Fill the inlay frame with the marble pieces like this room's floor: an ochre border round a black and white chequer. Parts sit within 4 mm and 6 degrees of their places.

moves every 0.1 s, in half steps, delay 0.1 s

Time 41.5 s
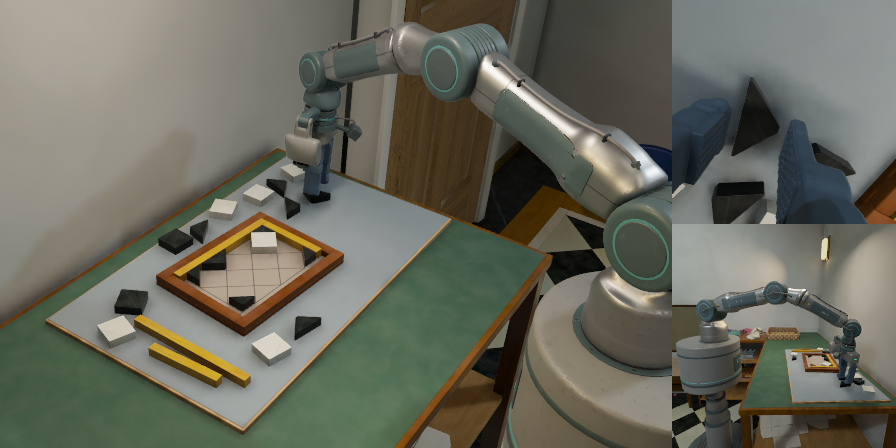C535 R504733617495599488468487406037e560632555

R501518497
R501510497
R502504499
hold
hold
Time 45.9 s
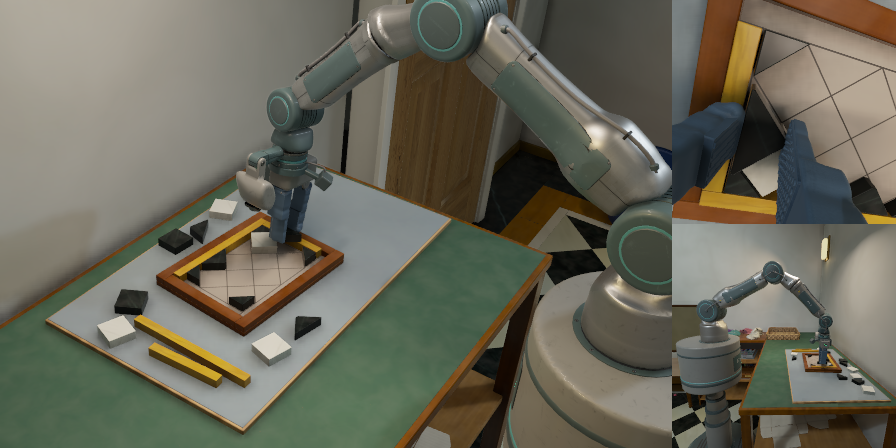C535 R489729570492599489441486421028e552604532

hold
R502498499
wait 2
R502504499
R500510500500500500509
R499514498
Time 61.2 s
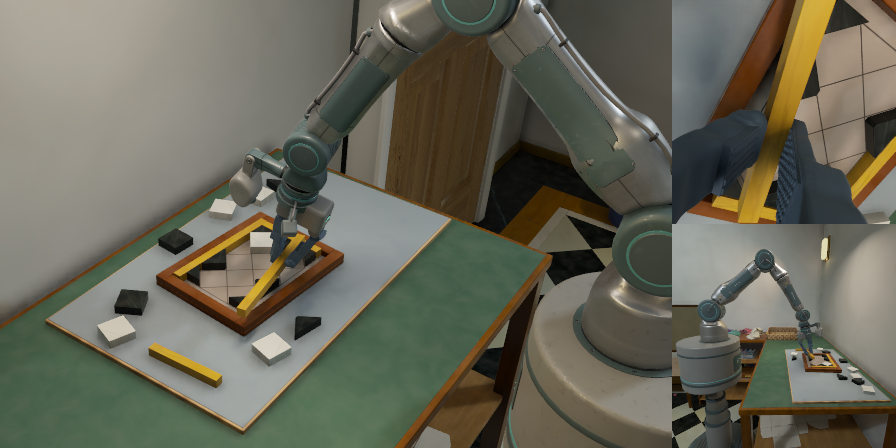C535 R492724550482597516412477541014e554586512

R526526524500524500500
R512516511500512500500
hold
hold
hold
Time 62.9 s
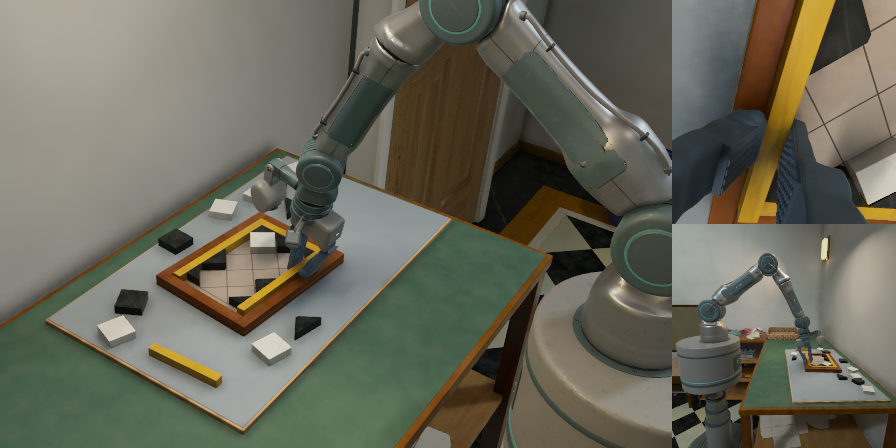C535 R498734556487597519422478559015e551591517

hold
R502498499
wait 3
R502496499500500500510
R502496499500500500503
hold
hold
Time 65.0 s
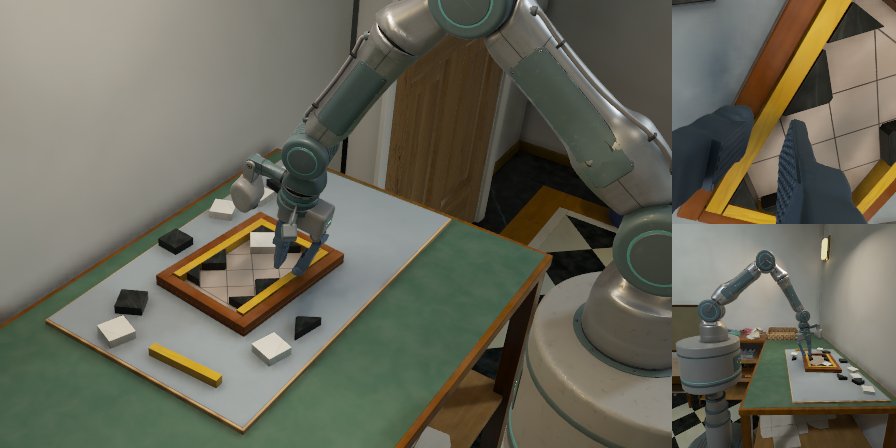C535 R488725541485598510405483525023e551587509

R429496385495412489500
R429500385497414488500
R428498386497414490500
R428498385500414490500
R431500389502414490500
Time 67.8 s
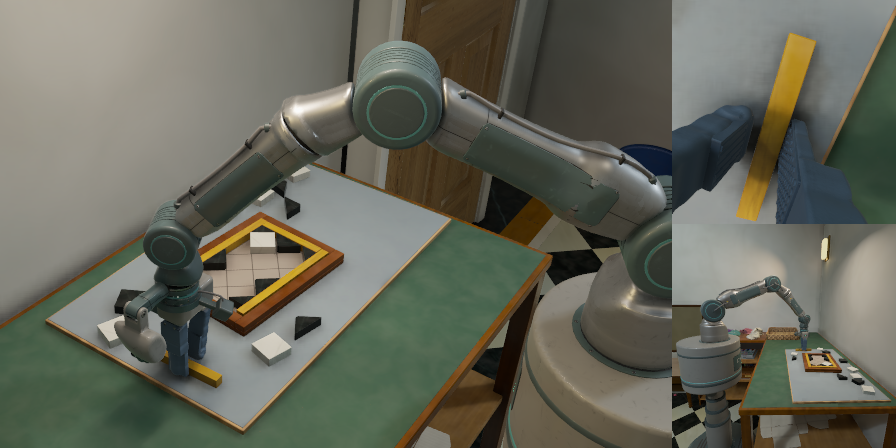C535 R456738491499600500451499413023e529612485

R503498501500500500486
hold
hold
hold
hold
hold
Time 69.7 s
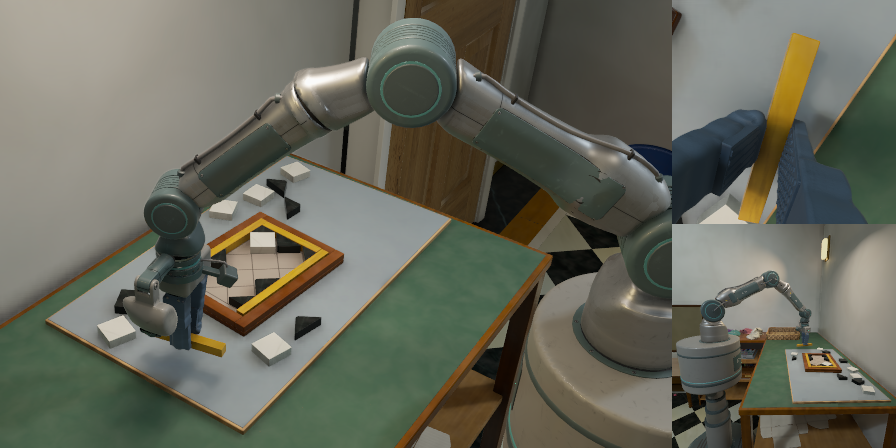C535 R457726495499600500474499403014e533605487

R509484547500412500500
R510488547500414500500
R511494545502414498500
R511498545503412499500
R509496544500412500500
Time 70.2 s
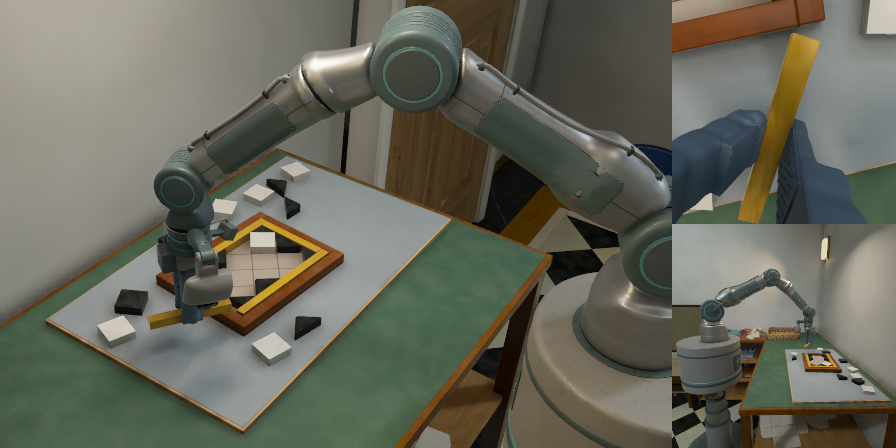C535 R458724507500600499549499413014e534603493

R509496546500412500500
R510496547500412500500
R511496546501412502500
R509496546501414502500
R510496545502414499500
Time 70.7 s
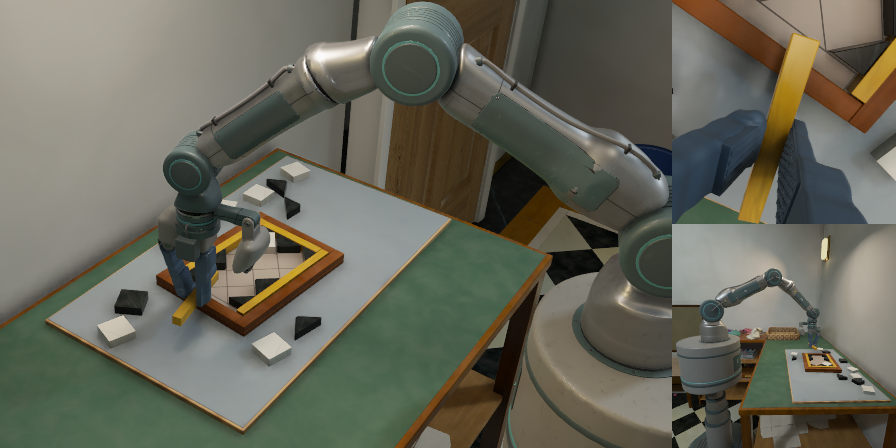C535 R461724520500600499598500482014e536604501

R511498545502412500500
R510502545500412500500
R511504545500414500500
R510510540500422500500
R509516536500432500500
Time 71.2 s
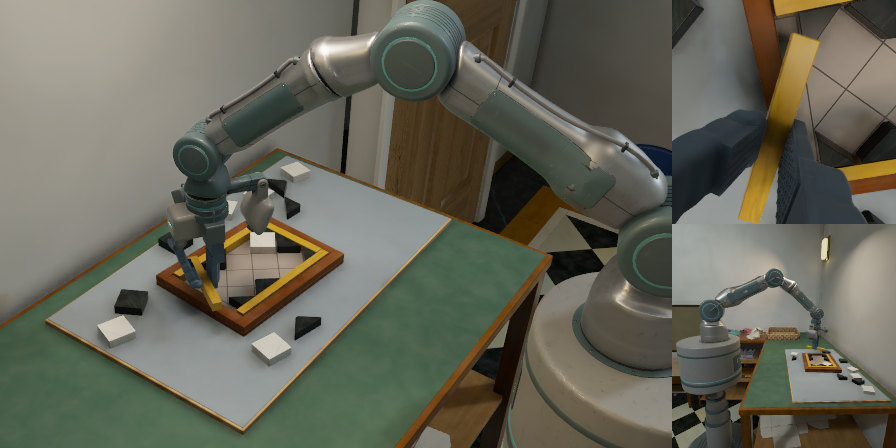C535 R462725531500600499587500550014e536606505

R506520525500450500500
R504518516501470501500
R504510507501486502500
hold
hold
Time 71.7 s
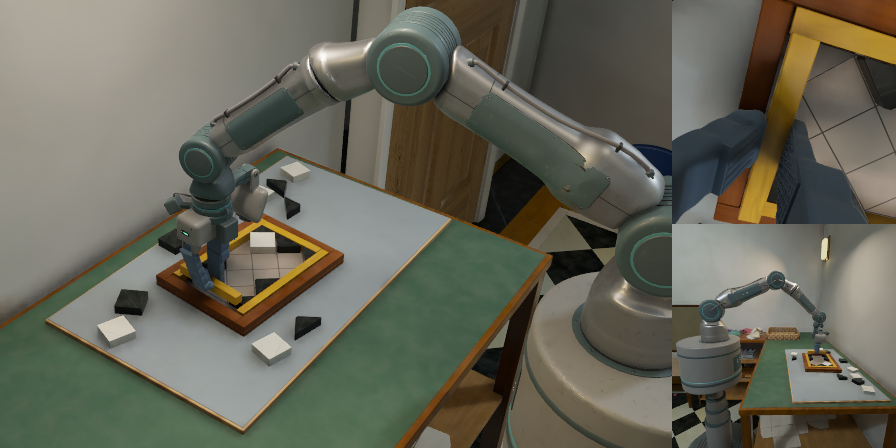C535 R463730536500600500561500580014e535609509

hold
R502502499
R502510499
R502514499
R501512502
R503510500
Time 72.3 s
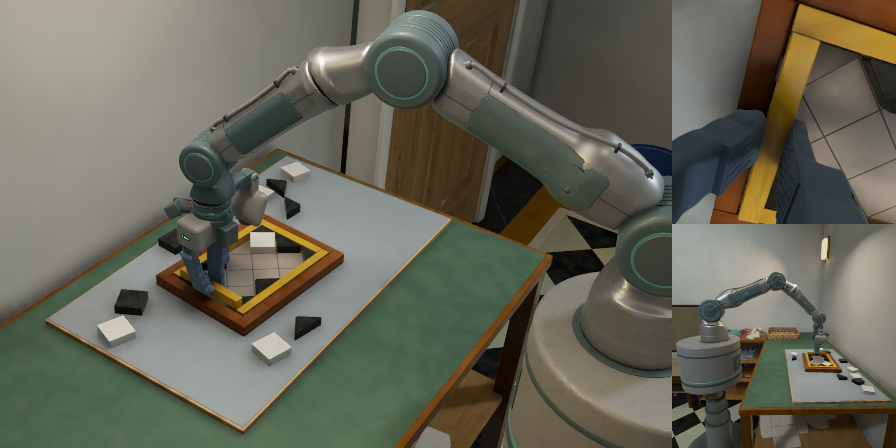C535 R463732536500600500560500580014e535611509

R503510500498498501509
R503508500
R503506500500500500500
hold
hold
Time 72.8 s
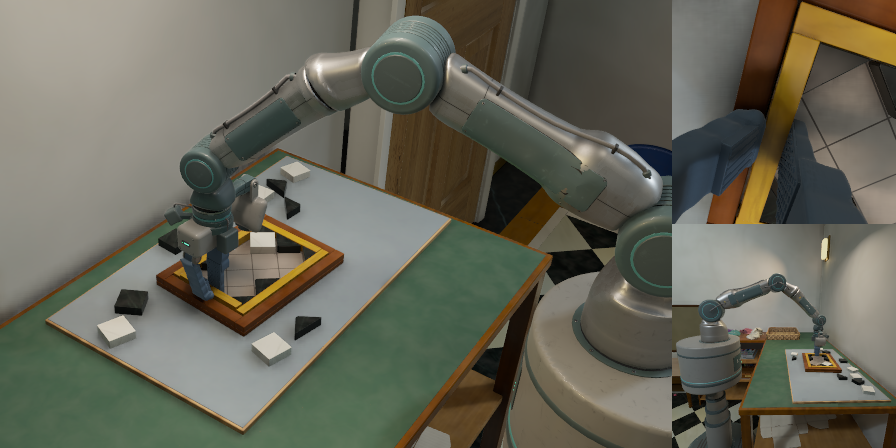C535 R463735537500600499560500580015e534613510

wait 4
R503498498
hold
hold
hold
R503498500500500500510
R503498500500500500503
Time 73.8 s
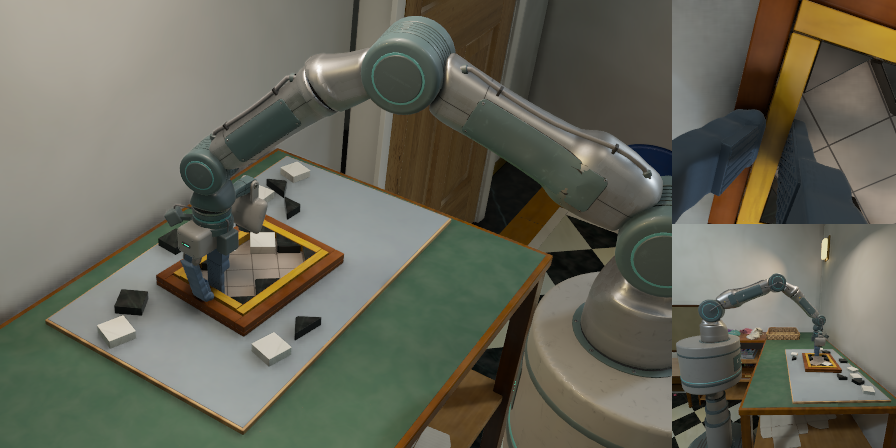C535 R463735536500600500560500580015e534613509

hold
hold
hold
hold
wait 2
R503476500500500500504
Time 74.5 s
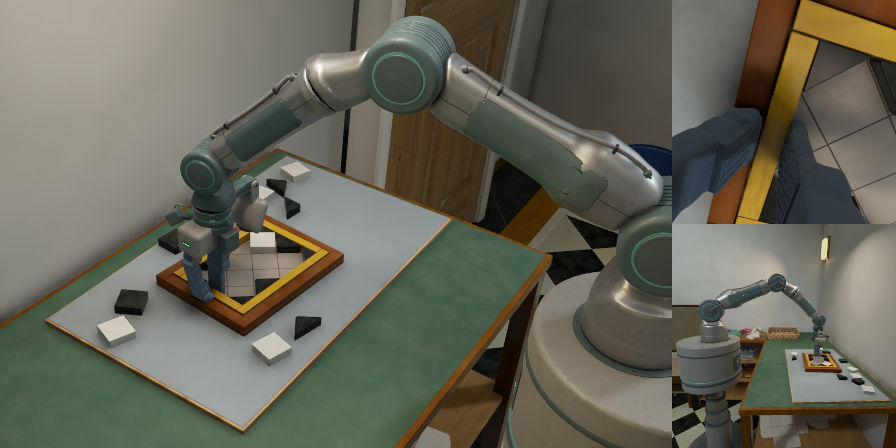C535 R463735536500600499560500580018e534613510

R501454504501500502536
R492446526504500502500
R481458552507500502500
R466472585511500504500
R454482609515498506500
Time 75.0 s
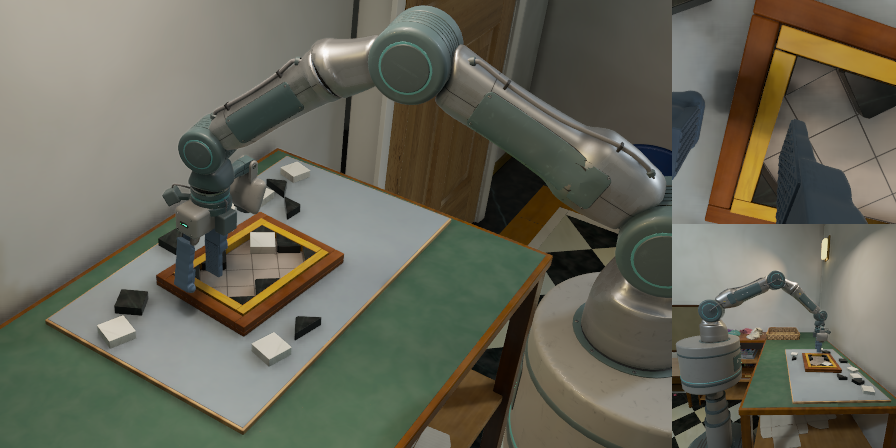C535 R461726541499600502560499580054e536610510

R451488622519498508500
R451494619519500509500
R456500609519500509500
R461508596515500507500
R472518567512498506500
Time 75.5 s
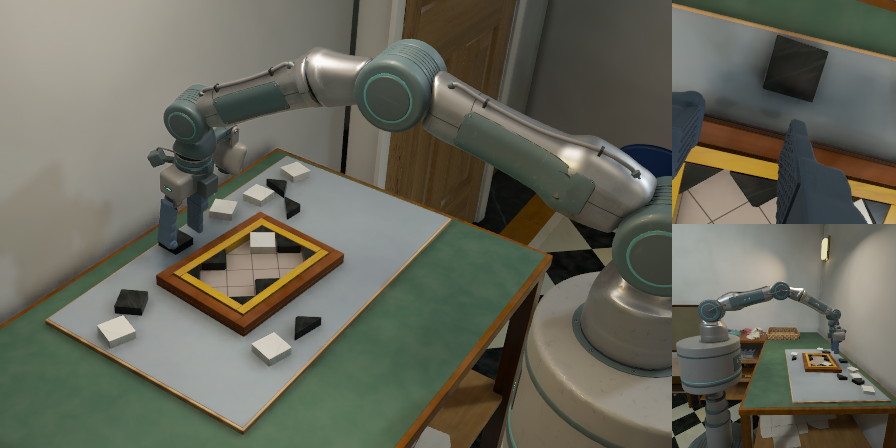C535 R449724570494599516560491580054e533627520

R485528541
R496518518505500504500
hold
hold
hold
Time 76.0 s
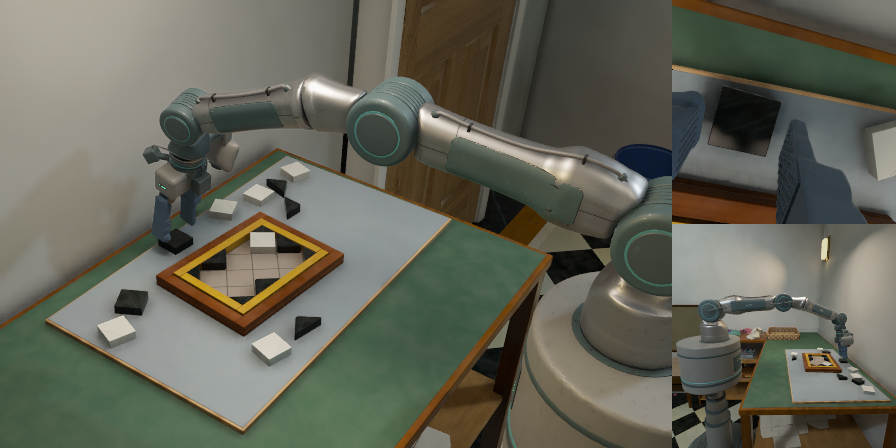C535 R445729581491597521560488579054e532641524

R498498501506498508500
R495496503510498515500
R497492502512498516500
R498492501509498513500
R500496500506498508500
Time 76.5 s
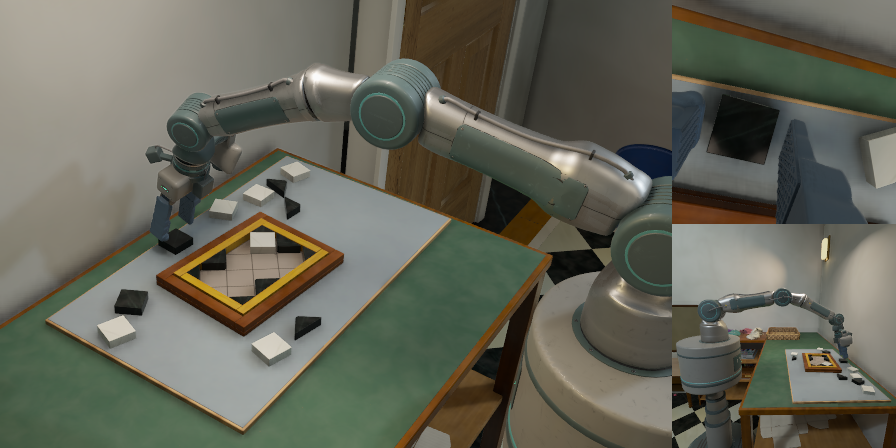C535 R443729582483595527560488579054e533633523

hold
hold
hold
R503512501
R503528501
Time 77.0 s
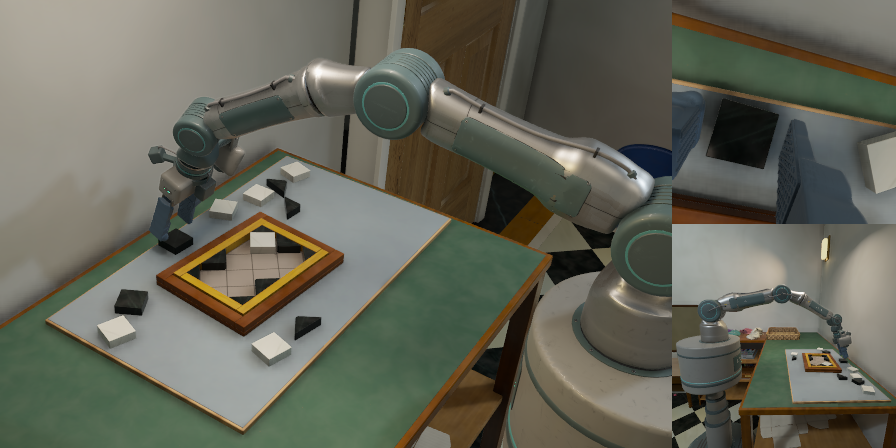C535 R443729582480593529560488579054e533630522

R503536498
R502526499
R502514496
R503506498
R502500499
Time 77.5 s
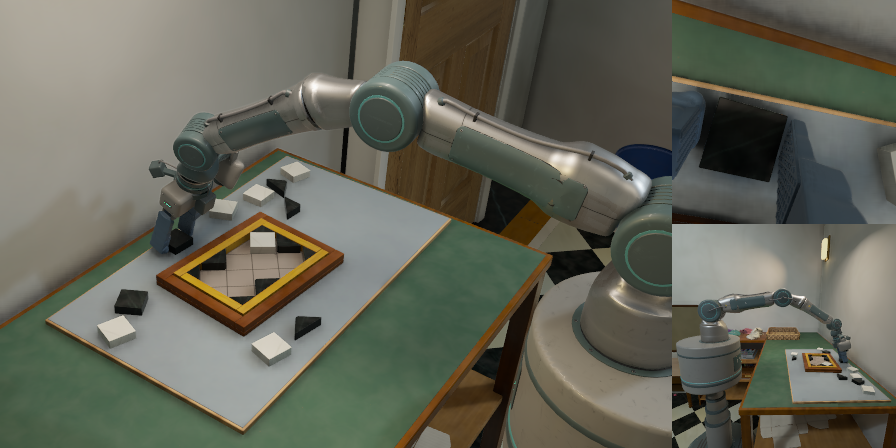C535 R443736582480594529560488579054e532635523

hold
hold
R503496498500500500484
hold
hold
hold
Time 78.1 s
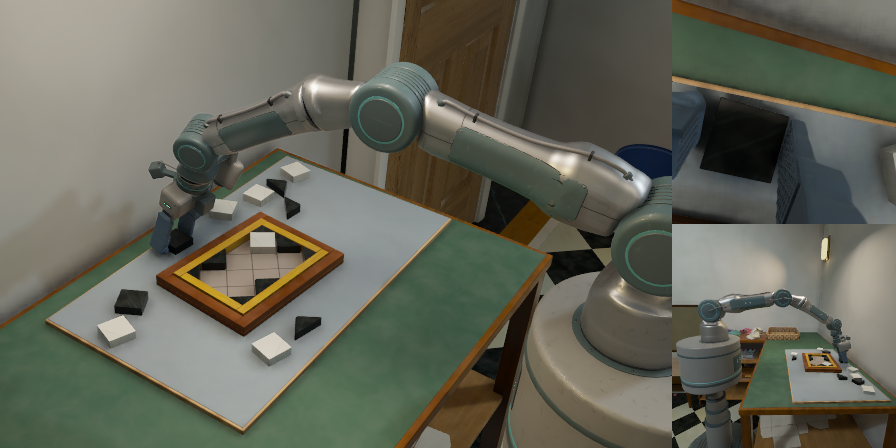C535 R443736582480594529560488579049e532635523

hold
hold
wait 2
R503472501
R506448498501502502500
R529436490501512502500
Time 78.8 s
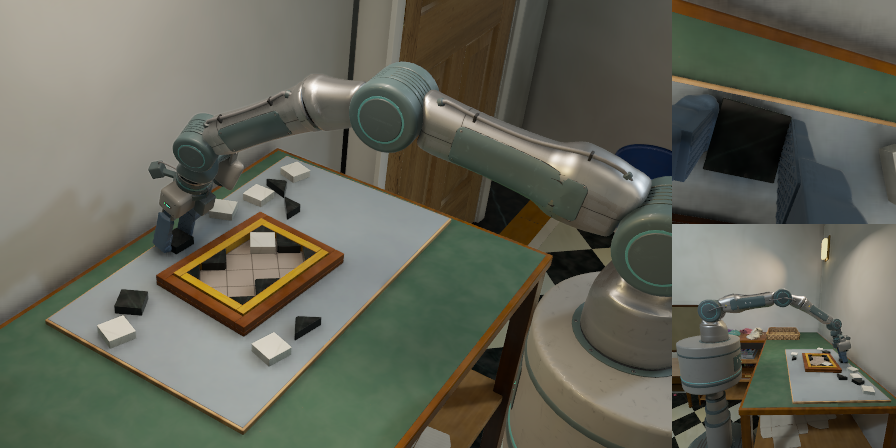C535 R443733582480593529560488579045e533631522

R558444479500526500500
R589454470499542498500
R616468462499556498500
R629484455499562499500
R629494457500562497500
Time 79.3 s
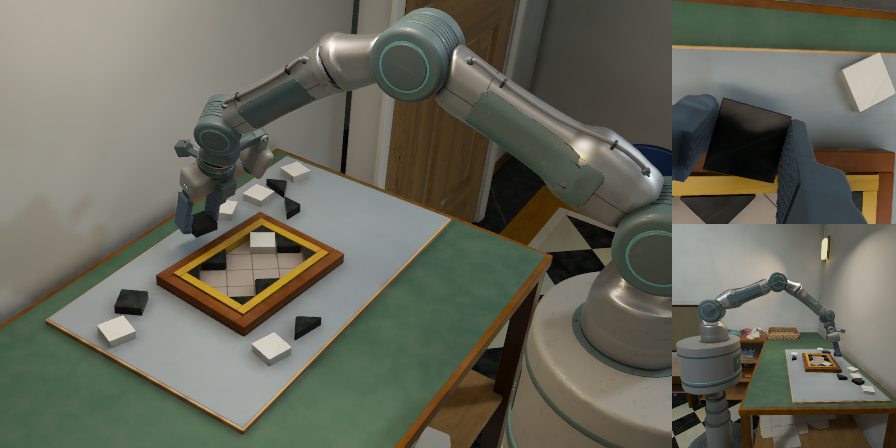C535 R463722575489593535583489555045e541606516

R619506461498558496500
R602516467497550496500
R574526475499536497500
R546530485501522498500
R523522491500512500500
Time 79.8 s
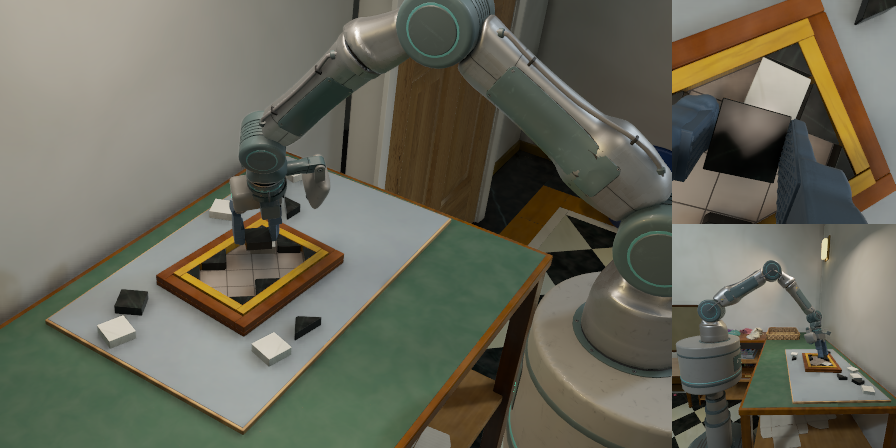C535 R487725567504593535598488518045e544598514

R509506498498504500500
hold
R502496500
R502500498
R502506498
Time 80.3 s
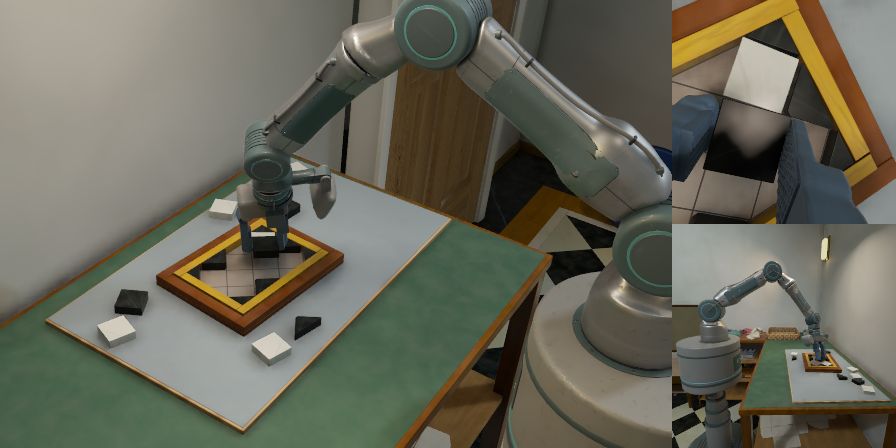C535 R489728566507594534598488514045e544599514

R502512498
R502514498
R502514498500500500509
R502516500
R502516502
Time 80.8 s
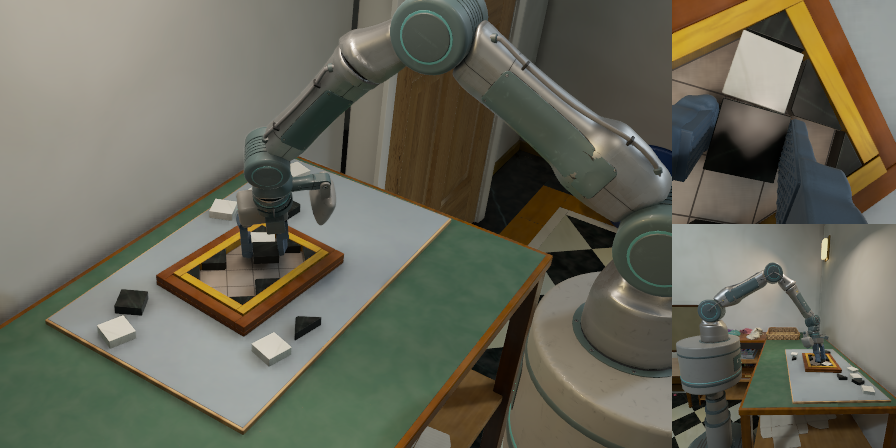C535 R489731566507594534598488514045e543601515

R502510502
R502502500502500502510
hold
R502498498500500500500
hold
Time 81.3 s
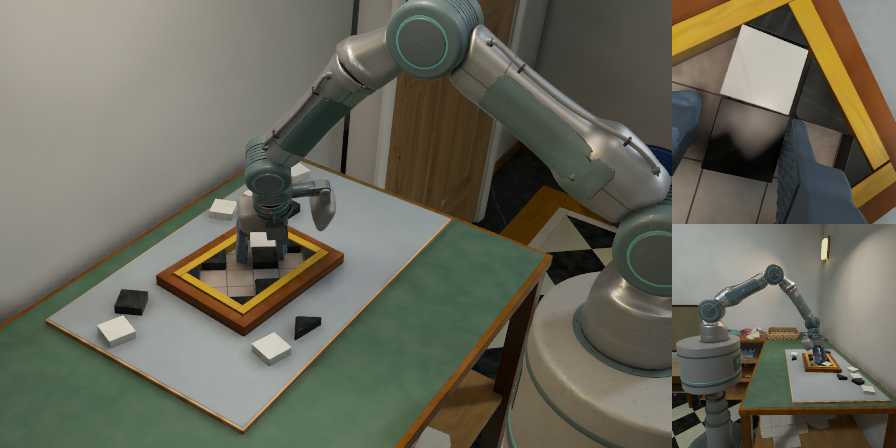C535 R489734566506593535598488514056e542603515

hold
R502498500500500500492
hold
hold
hold
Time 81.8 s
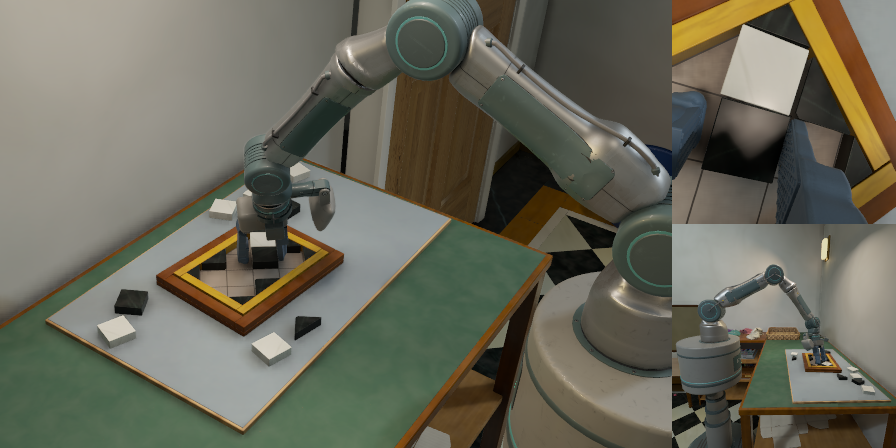C535 R489734566507594535598488514048e542603515

hold
R504472499500500500504
R506450503500500500489
R508446524494502499500
R515462552488502498500
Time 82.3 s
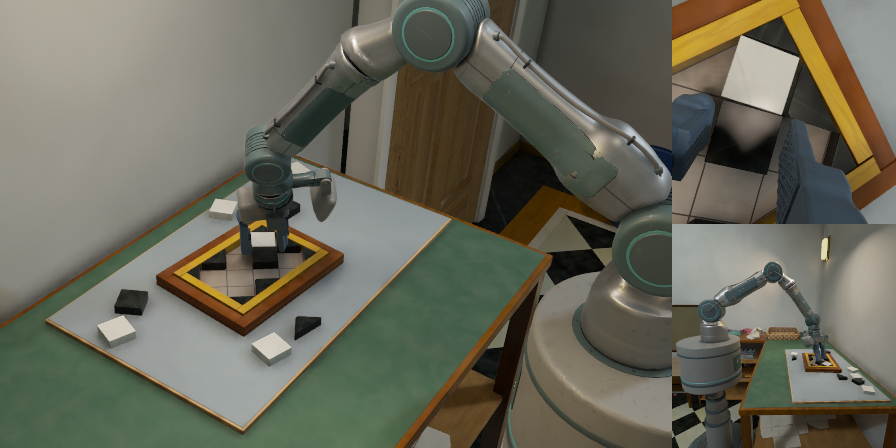C535 R490727568507594534598488513048e545599516

R519476587482502499500
R525484610476502498500
R527492621474502497500
R529500618474502496500
R525508607476502496500
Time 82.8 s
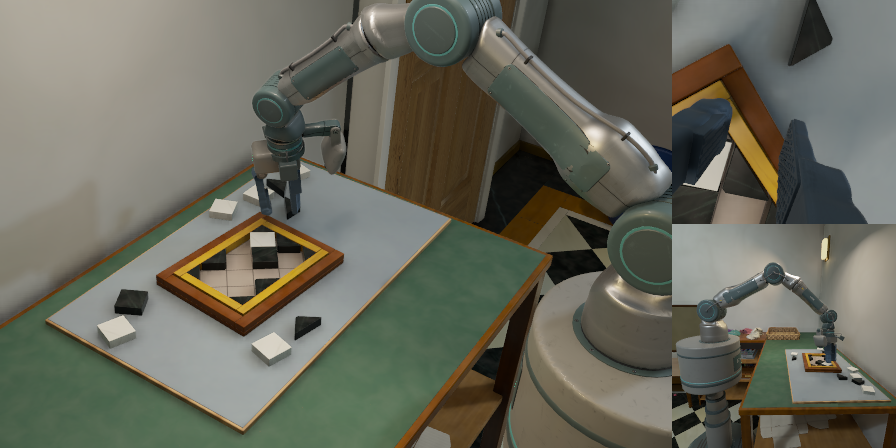C535 R495724592510598515598488514037e550605530

R521516593480502497500
R516526565486502500500
R510532538
R506522515498500500500
hold
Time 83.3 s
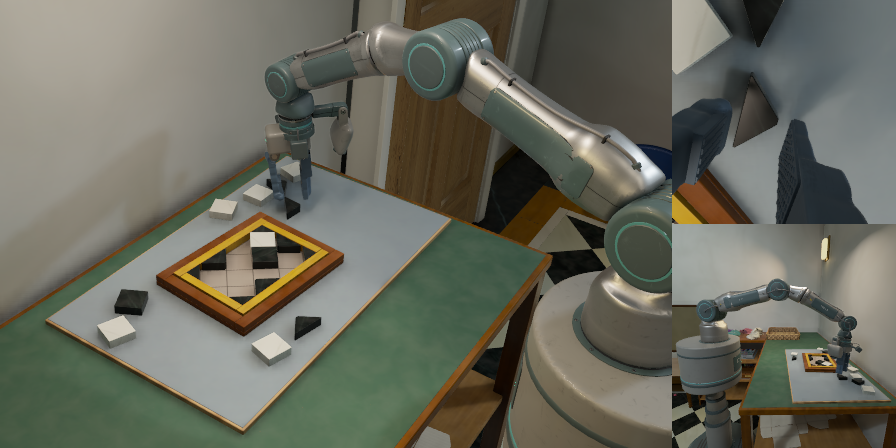C535 R499730610511599501598489515037e552626547

hold
hold
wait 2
R499496496
hold
hold
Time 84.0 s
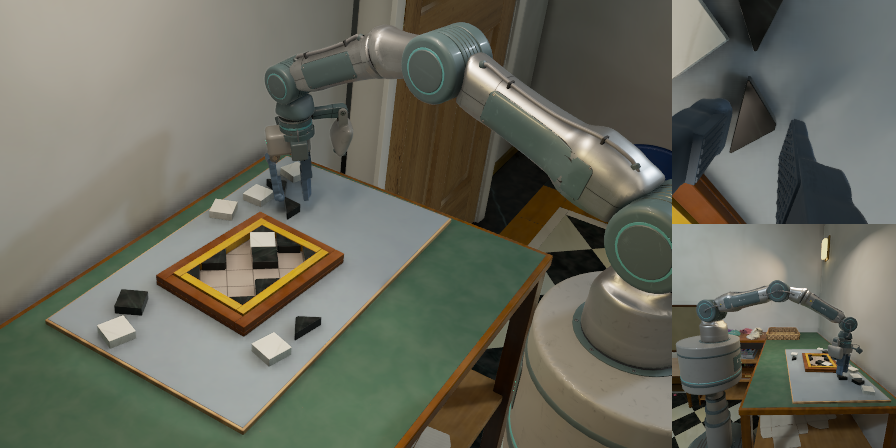C535 R499730610512599501598488515037e552628547

hold
R503512496
R503526496
R500530498
R500520498
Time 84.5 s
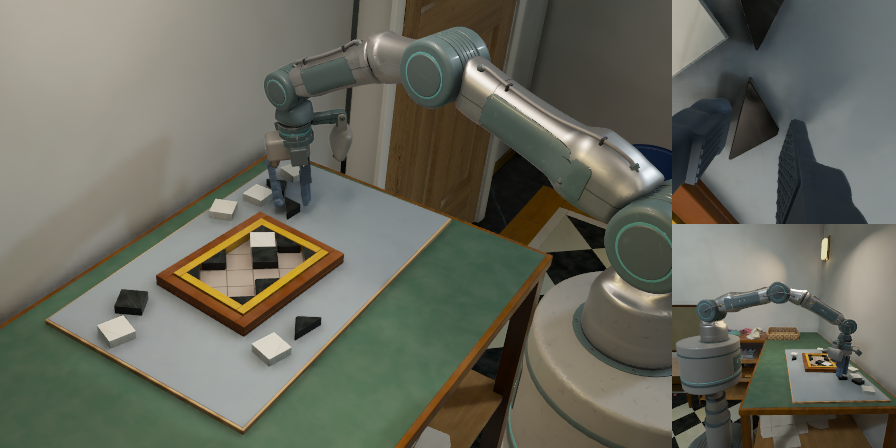C535 R499735610512599501598488515037e551631548

R501512496
R501506496
hold
hold
R500496498500502500484
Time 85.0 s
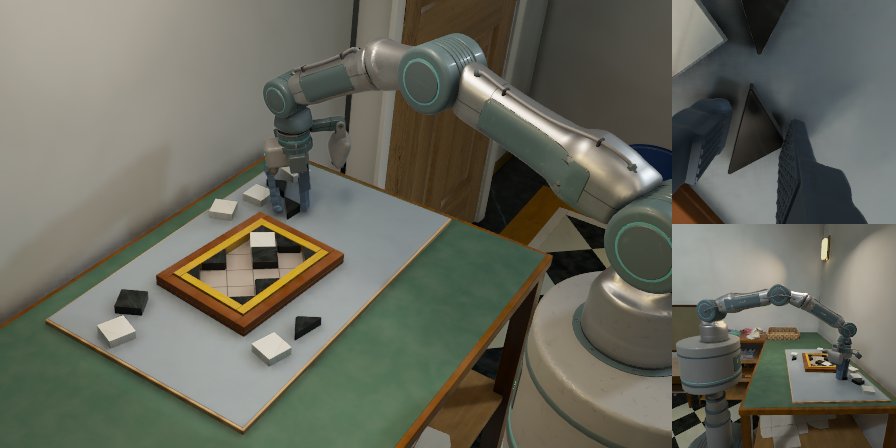C535 R498737610512599501598488515037e551632548

hold
hold
hold
hold
hold
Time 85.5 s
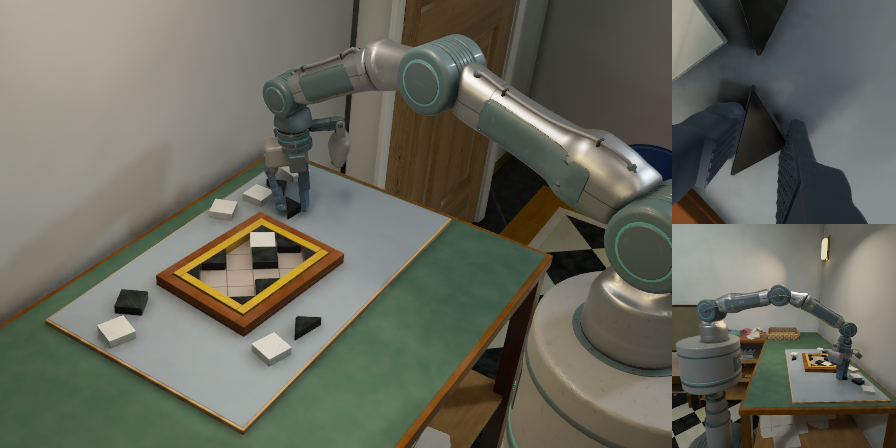C535 R498737610512599501598488514028e551633548

hold
R503496496500500500504
hold
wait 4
R500474498
R499450494
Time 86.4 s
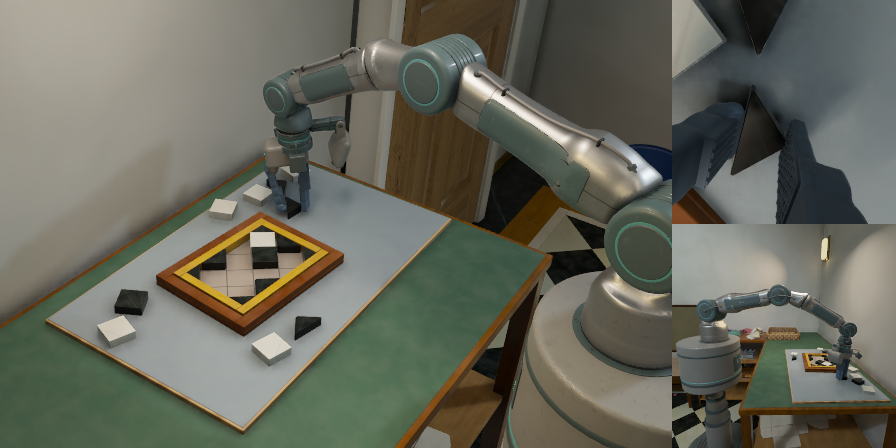C535 R498736610512599501598488514028e551632548

R489436474502512500500
R477442448500526500500
R457454417500542500500
R445468393498554498500
R440482382498562498500
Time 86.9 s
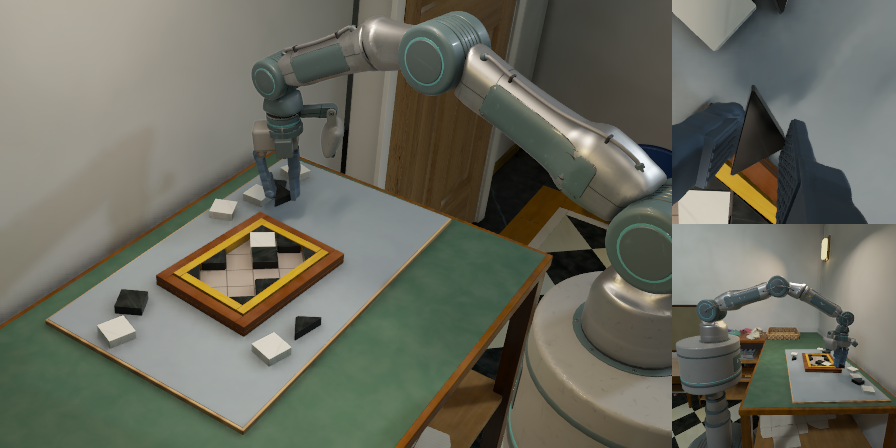C535 R492724598512599499599488492028e550622542

R442494385498562500500
R446504394498556501500
R455512410498548501500
R468524436498534501500
R481528460500522500500
